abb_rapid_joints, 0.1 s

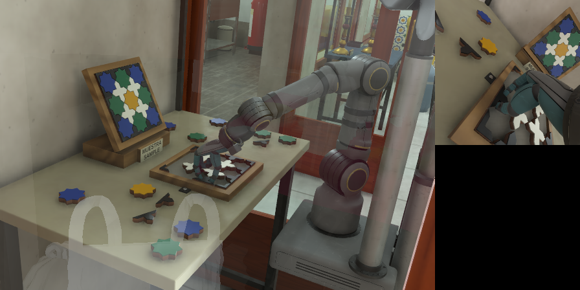R joints -51 -10 -2 123 -38 48 70, 354 231 27, 0 0 -100, 100 0 0, 11, tips 13 22 104, 13 54 105, 6 38 53. Torso joints 338. Base. Camera -100 1164 533, 39 -84 -37, -89 -45 8
MoveAbsJ [-51.1,-10.0,-1.9,122.6,-38.4,48.2,70.3], vmax, fine, tool0;
g_MoveTo 11.1;
Set_thumb [13.2,22.2,104.3];
Set_index [13.0,53.6,105.3];
Set_middle [5.8,38.2,52.7];
Set_torso [338.0];
Set_base [0.0,0.0,0.0];

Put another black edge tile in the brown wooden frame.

MoveAbsJ [-51.2,-10.4,-2.0,122.2,-38.0,48.7,69.7], vmax, fine, tool0;
g_MoveTo 20.9;
Set_thumb [13.2,15.8,104.3];
Set_index [13.1,61.8,105.3];
Set_middle [5.8,38.2,57.8];
